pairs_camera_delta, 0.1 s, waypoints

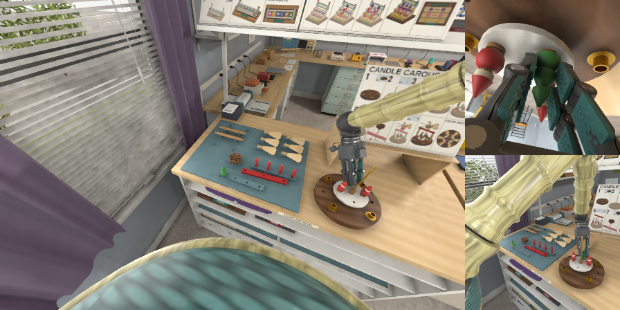R 498 97 675, 17 98 14, 96 -19 20, 23. Camera 659, 0 -69 -72

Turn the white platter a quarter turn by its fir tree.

position x=-15 y=+0 z=+0 rotation rx=+0.0 ry=-5.1 rz=-5.3 grip=-13
